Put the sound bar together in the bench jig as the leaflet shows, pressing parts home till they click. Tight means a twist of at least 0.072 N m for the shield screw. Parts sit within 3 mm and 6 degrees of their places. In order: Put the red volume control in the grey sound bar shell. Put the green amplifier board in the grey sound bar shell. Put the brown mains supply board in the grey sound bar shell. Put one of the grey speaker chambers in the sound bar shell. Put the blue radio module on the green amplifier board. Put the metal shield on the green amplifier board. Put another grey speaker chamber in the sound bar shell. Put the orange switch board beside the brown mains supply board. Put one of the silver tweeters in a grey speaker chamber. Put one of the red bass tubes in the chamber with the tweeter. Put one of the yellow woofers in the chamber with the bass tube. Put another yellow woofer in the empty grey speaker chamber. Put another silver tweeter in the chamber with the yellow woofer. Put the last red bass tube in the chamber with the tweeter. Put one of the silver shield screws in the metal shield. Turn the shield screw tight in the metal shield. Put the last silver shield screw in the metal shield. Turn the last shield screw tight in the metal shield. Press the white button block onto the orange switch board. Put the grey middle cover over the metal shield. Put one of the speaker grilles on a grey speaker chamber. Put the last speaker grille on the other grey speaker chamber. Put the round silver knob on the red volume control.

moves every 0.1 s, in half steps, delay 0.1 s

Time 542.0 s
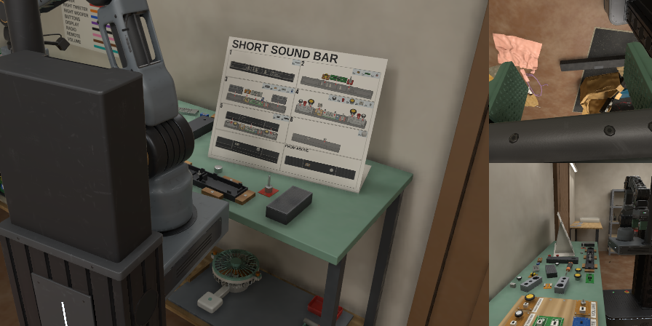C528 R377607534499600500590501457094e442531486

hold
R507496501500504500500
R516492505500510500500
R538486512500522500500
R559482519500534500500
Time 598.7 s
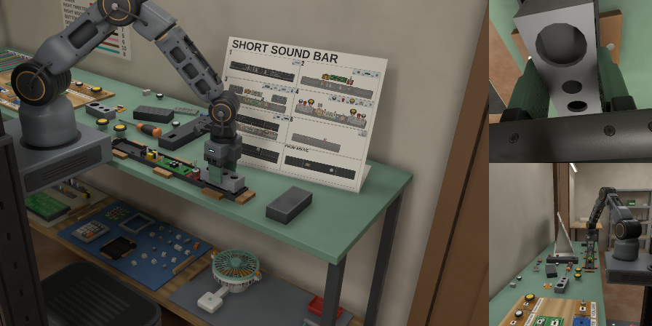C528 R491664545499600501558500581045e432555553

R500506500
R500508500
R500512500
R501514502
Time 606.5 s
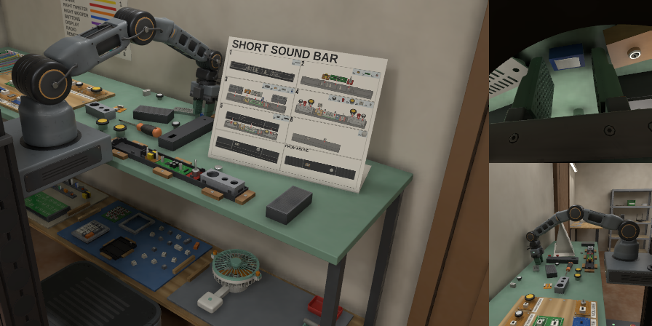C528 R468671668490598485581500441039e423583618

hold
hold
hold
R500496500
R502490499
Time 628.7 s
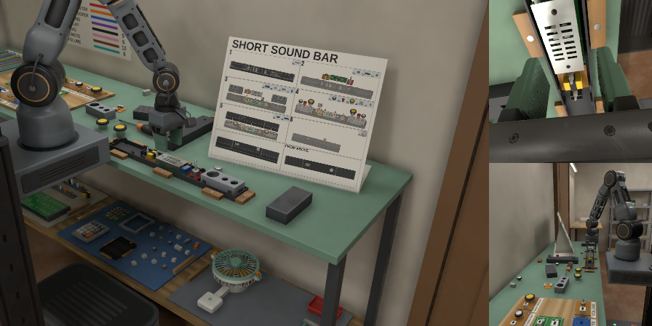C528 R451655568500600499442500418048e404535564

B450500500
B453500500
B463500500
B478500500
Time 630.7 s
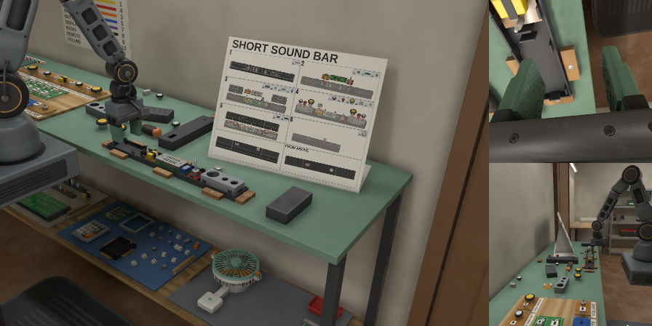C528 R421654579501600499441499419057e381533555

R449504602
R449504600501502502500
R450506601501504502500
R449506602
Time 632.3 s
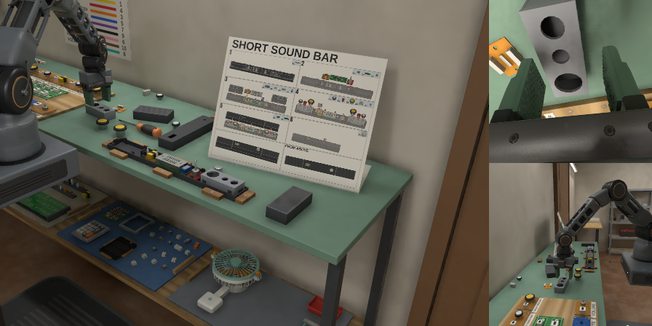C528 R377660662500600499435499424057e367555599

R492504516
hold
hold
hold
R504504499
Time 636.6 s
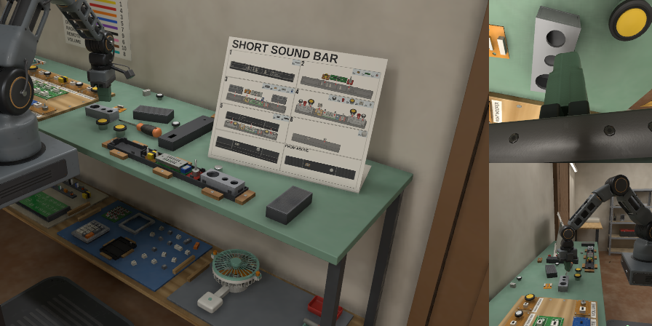C528 R386655654500600500489500401000e370549592

R470518536499544498540
R472522535499544498540
R478522527500534500540
R485518517502522499500
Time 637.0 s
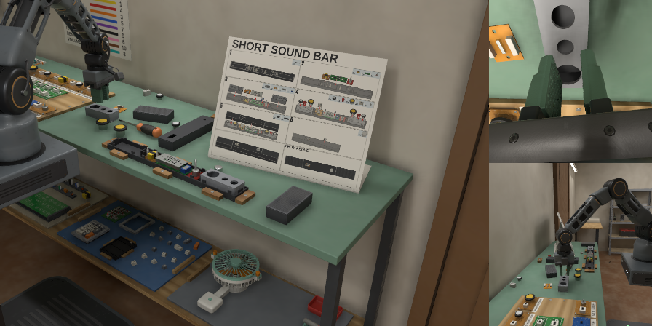C528 R380658661500600499459500409026e368554597

R493510508
hold
R500500500501500502500
hold
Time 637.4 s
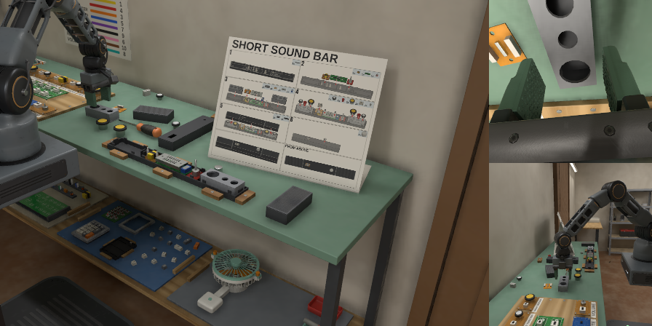C528 R378661664501600500450500413057e367556600

hold
R503504498
R506510495
R509518495
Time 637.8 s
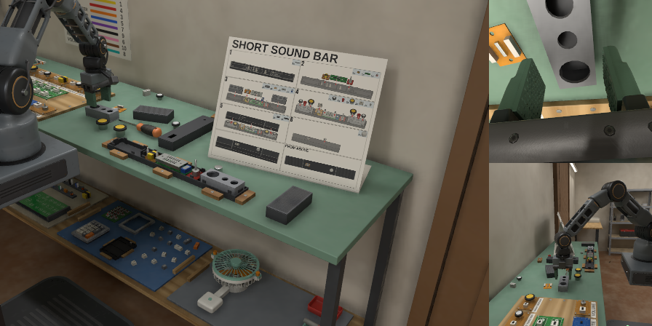C528 R378661664500600500450500414057e367556599

R509526495
R506530495
R505526496
R503520498
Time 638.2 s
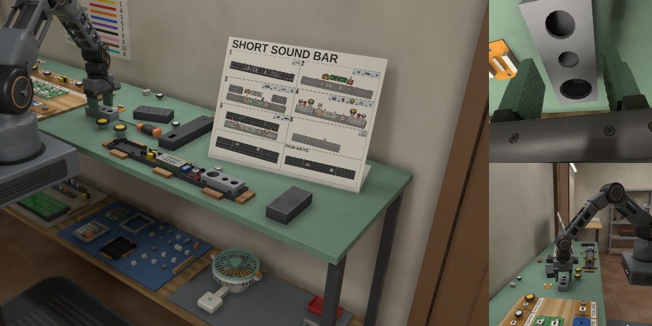C528 R379665663500600500450500413057e368559601

R502512499
R500506500
hold
hold
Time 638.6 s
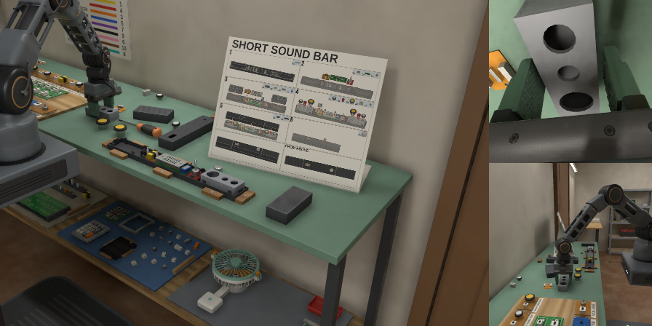C528 R380669662500600500450500414057e369560602

hold
R500500500500500500460
R500500500500500500460
R500500500500500500460
hold
R500500500500500500460
R500500500500500500460
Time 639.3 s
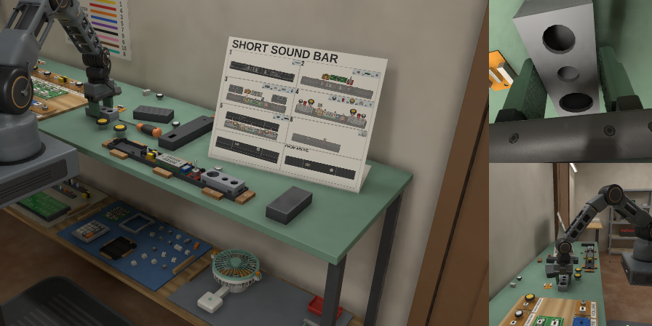C528 R380669662500600500450500414047e369560602

R500500500500500500490
R500500500500500500490
R500496500500500500490
R502490499
R503476495500492500500
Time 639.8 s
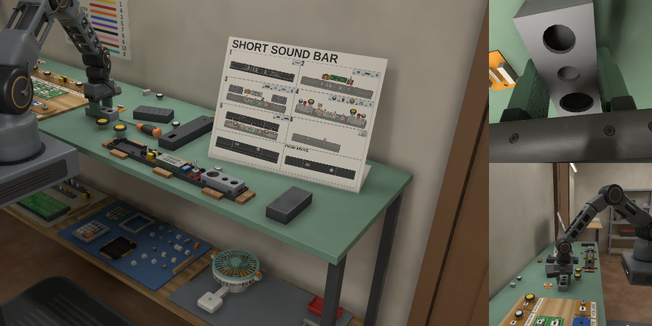C528 R380669662500600500450500414045e369560602

R508458488500482500500
R514446479498470501500
R520438471498458501500
R525442464500448500500
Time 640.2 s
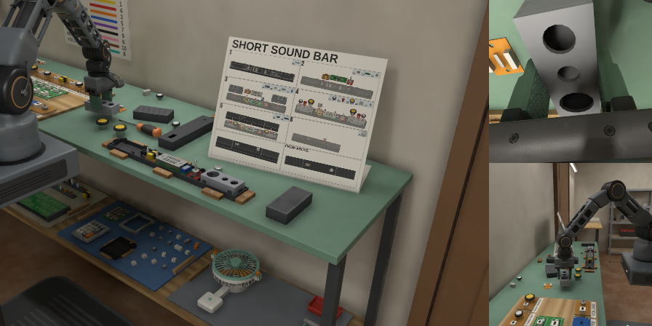C528 R381663660500600500458500409045e369555598

R529450459500442500500
R529462459499438498500
R530470461499438498500
R530476458498438501500
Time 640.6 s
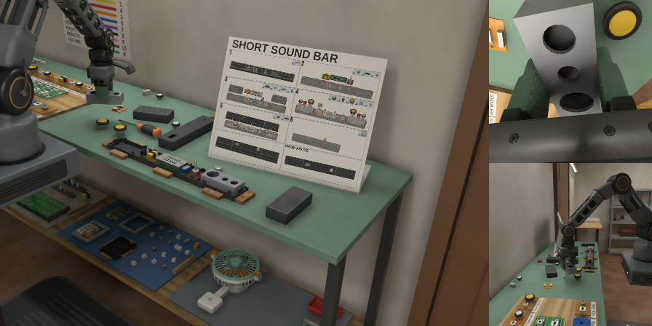C528 R387650651500600500502500400045e370546588

R530480458498438501500
R529482459500438500500
R529486459500436500500
R530488458500436500500
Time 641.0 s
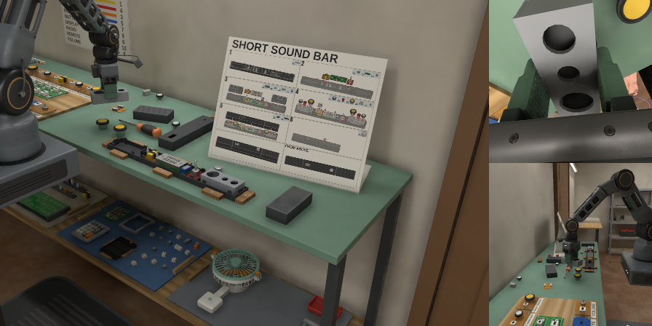C528 R394646643500600500547500412045e372542581

R530490458498438501500
R530492458498438501500
R530494458500438500500
R529494459500438500500
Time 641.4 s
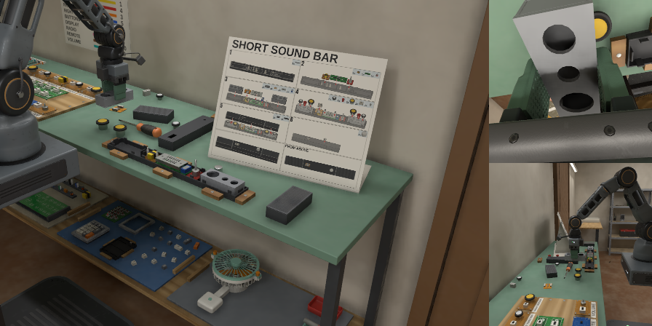C528 R400644635500600500578500438045e374539575

R528496458499436498500
R528500458500436500500
R530502458500438500500
R532506459500438500500
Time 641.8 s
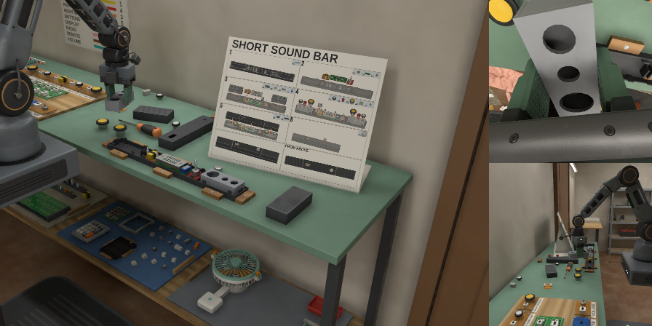C528 R407643624500600500599500486045e375536570

R530508458500436500500
R529512459500436500500
R529516459500438500500
R529524459499438498500
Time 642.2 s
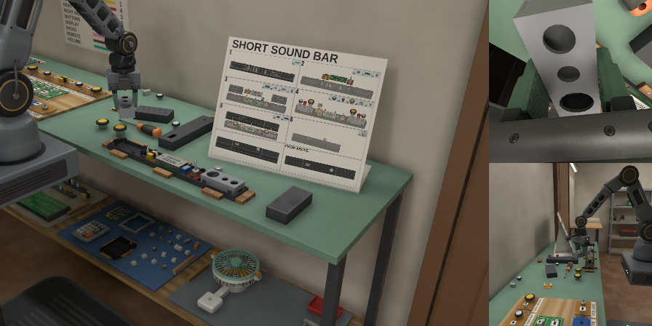C528 R413645616500600501595500532045e377536567

R529536459499438498500
R526544462498444501500
R524548469500454500500
R515542478500466500500
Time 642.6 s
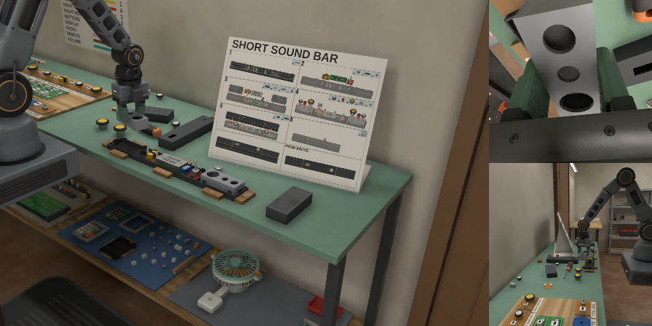C528 R420652607500600500572500569045e382538567

R507530487500480500500
R505518493500490500500
R503510498
R500504500500498500500
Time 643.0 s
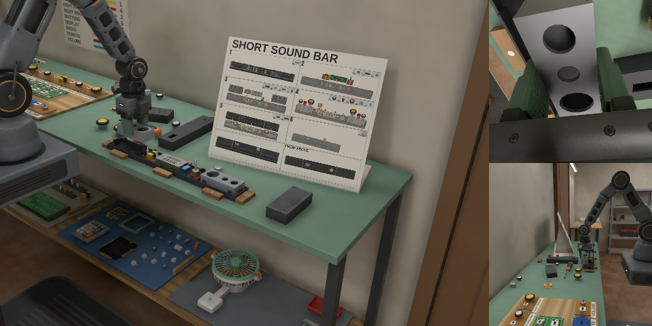C528 R422659604500600500559500581045e387540569

hold
hold
hold
R498500494
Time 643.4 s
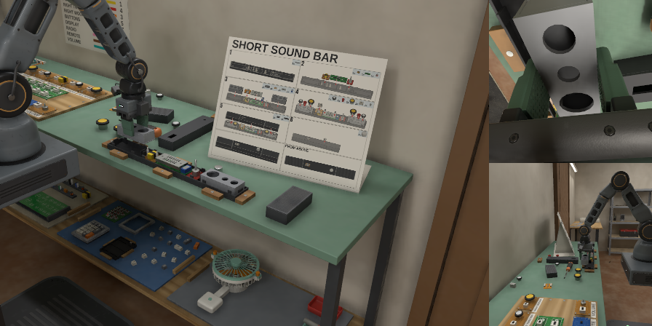C528 R422660603500600500558500582045e387541569

R494502489
R488506482
R483508475
R483508475502502499500
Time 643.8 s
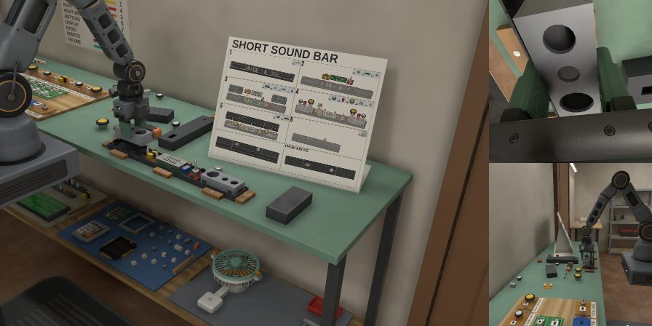C528 R421661601500600500558500582045e387540569

R487508480
R493510488
R499510496
R500508500
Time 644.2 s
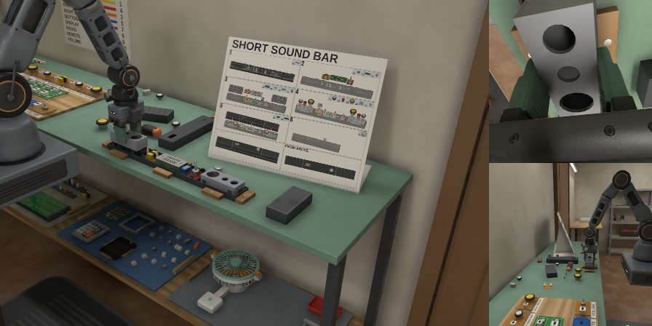C528 R418663597500600501559499581045e387539568

R500506500
hold
hold
hold
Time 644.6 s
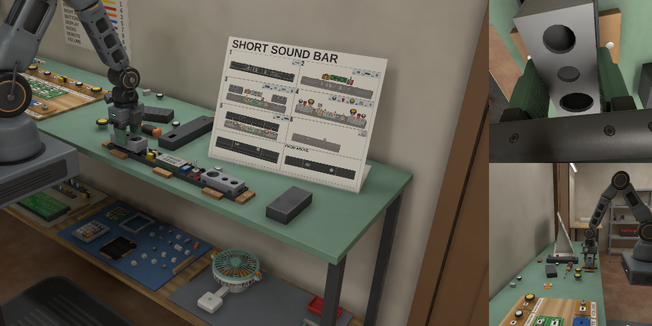C528 R418664597500600500559499581045e388540568

hold
R500502500
R500506500
R500510500
R500514500
R500514500
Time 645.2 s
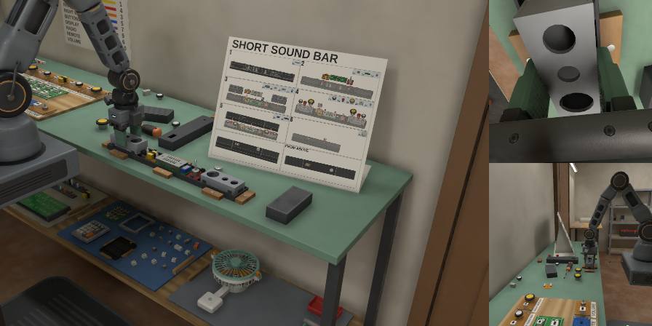C528 R418666597500600500559499581045e388541569

R501514502
R501512502
R500508500
R500504500
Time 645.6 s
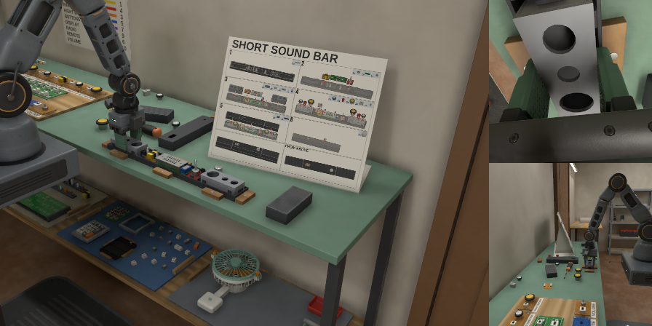C528 R418668597500600501558499581045e390543571

hold
hold
R501504502500500500511
hold
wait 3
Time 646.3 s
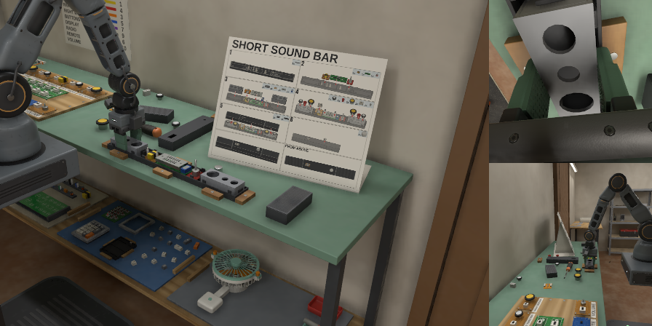C528 R418668597500600501558499581045e390543571

R500502500
R499498498
R499492498
R500484500
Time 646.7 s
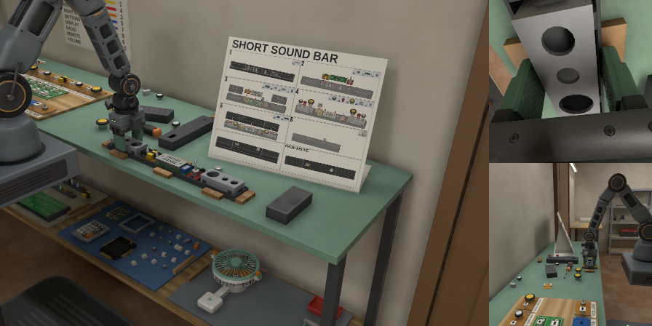C528 R418669597500600501559499581056e391543571

R500476500
R500472500
R500470500
R500474500
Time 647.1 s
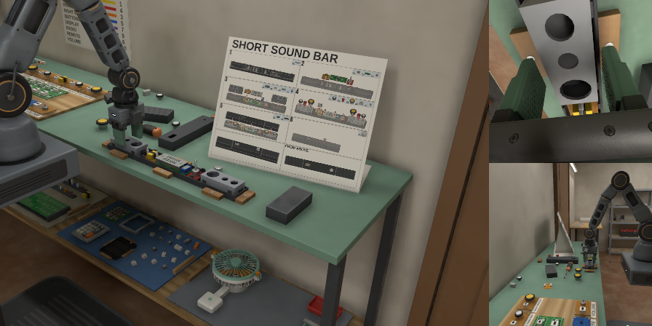C528 R418663597500600501559499581056e388540568

R500482500
R500490500
hold
hold
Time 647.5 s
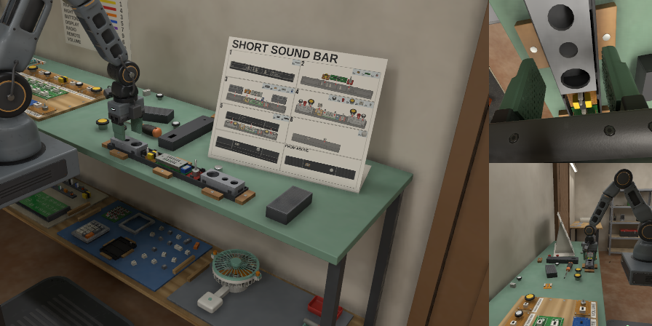C528 R418660597500600501559499581056e385538566

hold
R497498510
R493496521500498500494
R487494541500496500500
R482494561500496500500
